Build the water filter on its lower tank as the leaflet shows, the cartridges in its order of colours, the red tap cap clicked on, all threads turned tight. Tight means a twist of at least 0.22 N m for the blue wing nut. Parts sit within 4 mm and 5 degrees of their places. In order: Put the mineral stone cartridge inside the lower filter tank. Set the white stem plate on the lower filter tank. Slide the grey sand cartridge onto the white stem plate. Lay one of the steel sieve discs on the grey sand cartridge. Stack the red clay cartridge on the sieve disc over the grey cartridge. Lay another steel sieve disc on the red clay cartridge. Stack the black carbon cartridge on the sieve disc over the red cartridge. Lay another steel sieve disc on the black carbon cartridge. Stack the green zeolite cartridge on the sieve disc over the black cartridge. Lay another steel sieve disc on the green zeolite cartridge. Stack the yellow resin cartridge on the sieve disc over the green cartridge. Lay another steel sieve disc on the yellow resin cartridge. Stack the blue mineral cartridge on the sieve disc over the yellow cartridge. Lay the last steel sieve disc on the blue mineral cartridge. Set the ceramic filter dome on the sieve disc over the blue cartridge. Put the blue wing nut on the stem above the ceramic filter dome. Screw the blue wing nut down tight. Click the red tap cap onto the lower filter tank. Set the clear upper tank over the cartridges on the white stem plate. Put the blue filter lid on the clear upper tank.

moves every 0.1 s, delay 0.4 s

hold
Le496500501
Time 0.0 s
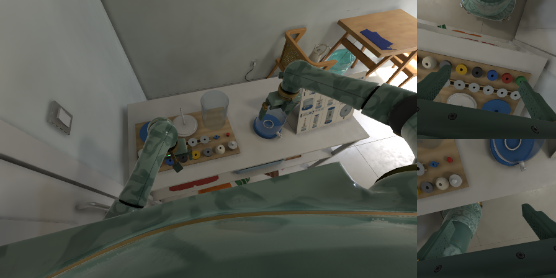C561 R569650357500600500597500524110e607573299 L466663311500600500403500477110e444613243 E486561

Le490499503
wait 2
R500499499
R500499499
hold
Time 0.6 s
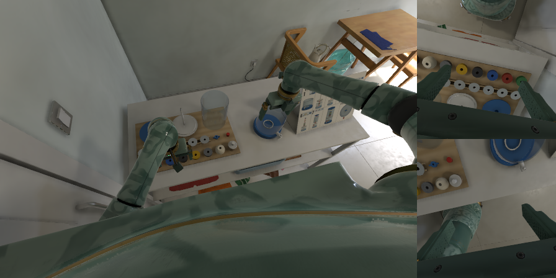C561 R569650358499600500597500524110e607573299 L466663311500600500403500477110e442613244 E486561

hold
hold
B501496498
B502490496
B503483493
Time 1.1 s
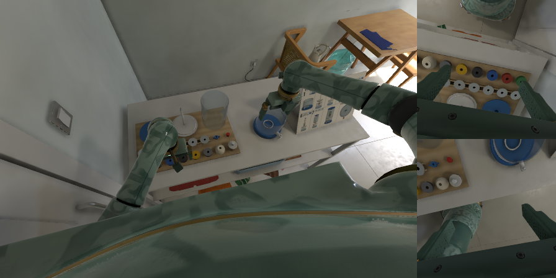C561 R569650357499600500597500524110e607573299 L466663311500600500403500477110e442613244 E486561

B504477490
B505472488
B506466486
B507461484
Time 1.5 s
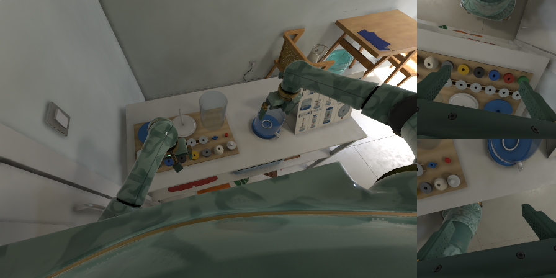C561 R569650358500600500597500524110e607573300 L467663311500600500403500477110e442613244 E486561

B508457482
B508454481
B509451480
L500499499 B509449479
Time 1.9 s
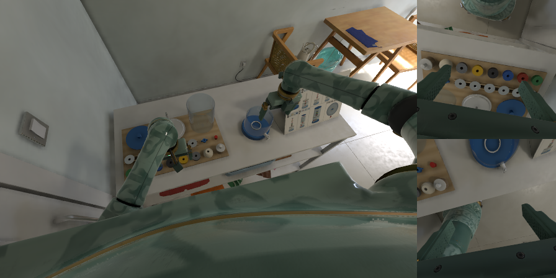C561 R569650358500600500597500524110e605573299 L467663311500600500403500477110e440613242 E486561

B509447478
B509447478
B509446477
B509447478
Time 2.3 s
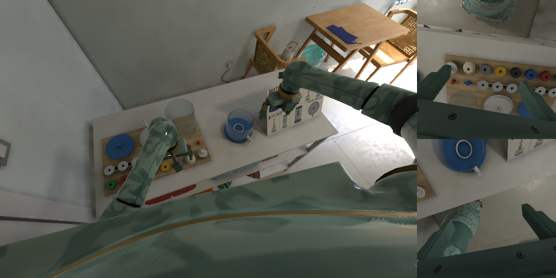C561 R569650358500600500597500524110e607573299 L467663311500600500403500477110e442613244 E486561

B509450479
B509452480
B508455481
B507459483
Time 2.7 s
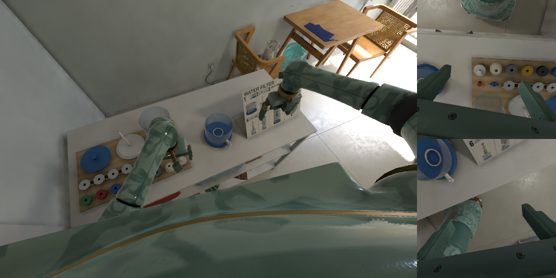C561 R569650357499600500597501524110e607573299 L466663311500600500403500477110e442613243 E486561

B506464485
B506469487
B505474489
B504480491
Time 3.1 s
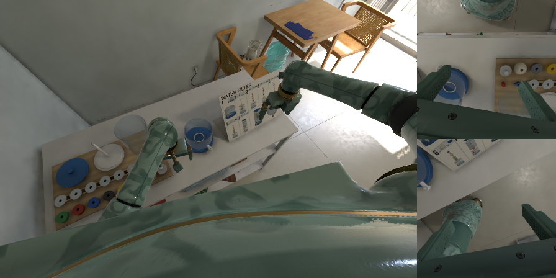C561 R569650357499600500597501524110e604573299 L466663311500600500403500477110e440613242 E486561

B503486494
B501492497
hold
hold
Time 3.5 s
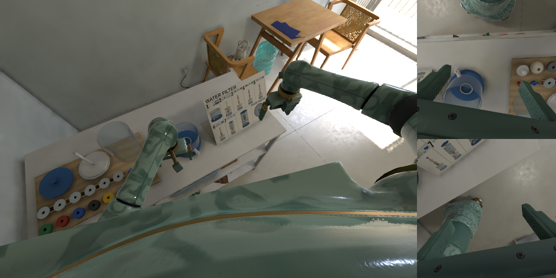C561 R569651357499600500597501524110e605573299 L466663311499600500403499477110e440613243 E486561

hold
hold
hold
hold
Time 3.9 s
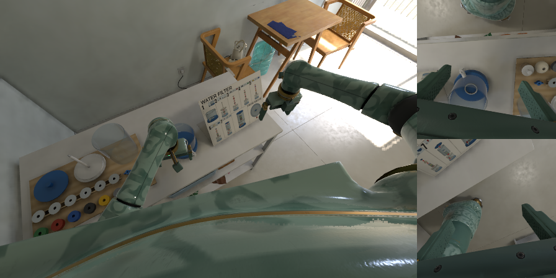C561 R569650358499600500597501524110e607573299 L466663311500600500403500477110e442613244 E486561

hold
hold
R504499482500502500500
R509500463500504500500
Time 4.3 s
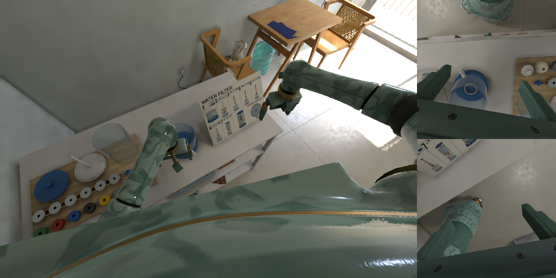C561 R569650357499600500597501524110e607573299 L466663311500600500403500477110e442613243 E486561

R513500448500506500500
R515499440500507500500
R513499444500507500500
R510500455499506500500
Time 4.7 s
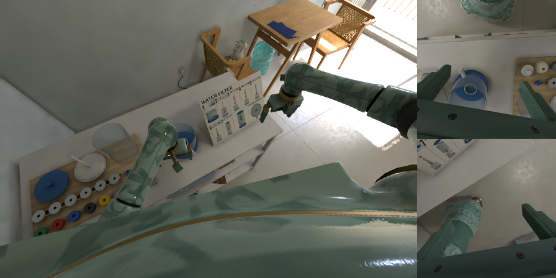C561 R571650350500600500598500521110e613571294 L467663311500600500403500477110e442613243 E486561

R506500474
hold
R500500499
hold
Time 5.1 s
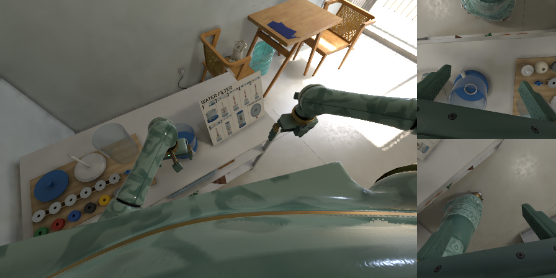C561 R576650327500600501599500511110e624563284 L466663311500600500403500477110e442613244 E486561

hold
L499500501501500501500
L497499504502499502500
L495499509504497504500
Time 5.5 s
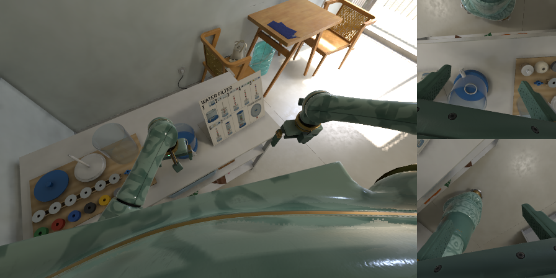C561 R576650325500600500599500510110e625562282 L466663311500600500403500477110e442613243 E486561

L492498514507496506500
L489497519511495507500
L486496524514494508500e487498507
L484493529517494510500e484497509
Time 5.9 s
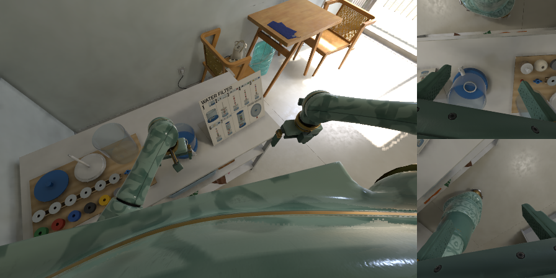C561 R576650325500600500599500510110e625562282 L465663313496600503403497475110e441613244 E486561

L482489534520495511500e484496510
L482485538523496511500e483495509
L484480542527498511500e481493510
L486473545531502510500
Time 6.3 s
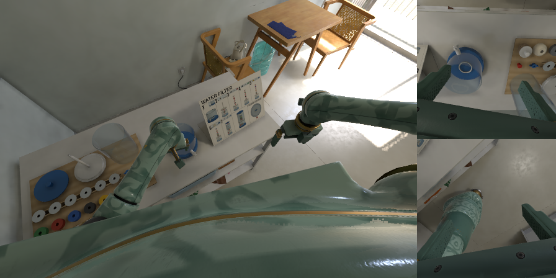C561 R576650325500600500599500510110e625562282 L460661323483596522407491465110e437612247 E486561

L490468545532506510500
L497463543533510509500
L506460539533516508500e474488512
L516460532532522509500e472486513
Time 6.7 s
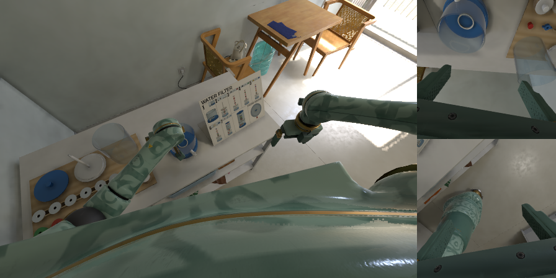C561 R576650325500600500599500510110e625562282 L453654339468580550409490459110e431610251 E486561

L526463523529527509500
L536469512524532510500
L543478500520536513500
L546490489515540518500
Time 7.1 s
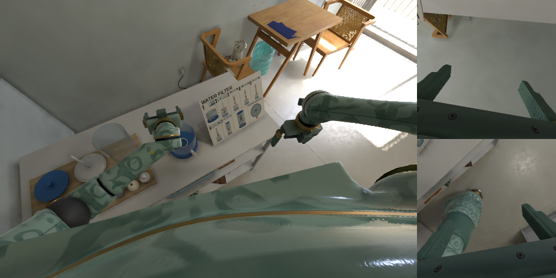C561 R576650325500600500599500510110e625562282 L455636359477537590403495477110e419604257 E486561

L543503479510542525500e474477512
L535514473507543533500e474475512
L522523470507541540500e476473512
L507530470507539544500e478471512
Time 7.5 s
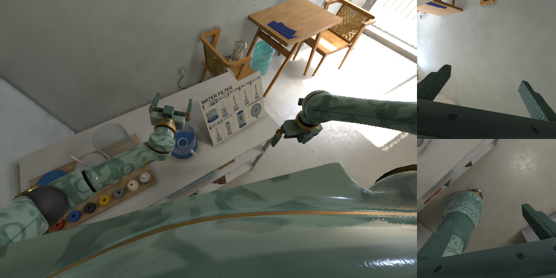C561 R576650325500600500599500510110e625562282 L470626361516510598404480518110e411599261 E486561

L490534471507536545500e480471511
L474537473507533546500e481471510
L459537476505530544500e483472508
L446535480503527544500e485473507
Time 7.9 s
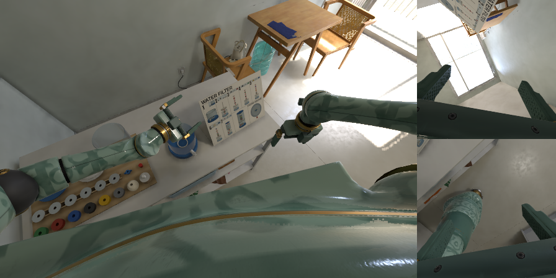C561 R576650325500600500599500510110e625562282 L482634349563522574452436560110e401589266 E486561

L439529483501525541500e486474505
L433522487500521539500e488476504
L432515490499518535500e489478502
L433509493499516533500e491480502
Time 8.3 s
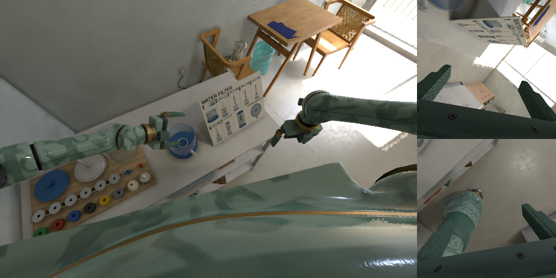C561 R576650325500600500599500510110e625562282 L469650339564562546531425559110e393577270 E486561

L437504494498513529500e492483501
L444499496497510525500e493485500
L451496497498507521500e495487501
L461494498498506517500e496490500
